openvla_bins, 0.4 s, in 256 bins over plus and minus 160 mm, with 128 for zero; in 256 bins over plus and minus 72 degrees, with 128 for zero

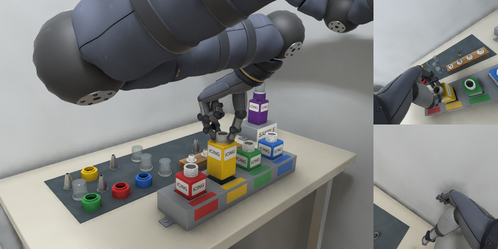R 34 -270 920, 0 94 34, -70 -25 67, 96, tips 15 -12 123, 21 106 124, 4 106 125, -13 107 122, -28 104 102. L 72 17 637, 0 94 34, 79 21 -58, 19, tips 14 -29 124, 23 -63 125, 6 -63 125, -10 -43 56, -22 -42 51. Camera 374, 0 -94 -34

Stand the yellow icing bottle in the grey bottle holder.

128 128 128 128 128 128 255 128 128 128 128 128 128 128 128 128 128 128 128 128 128 128 128 129 129 128 129 128 11 128 128 128 128 128 128 128 128 128 128 128 128 128 128 128
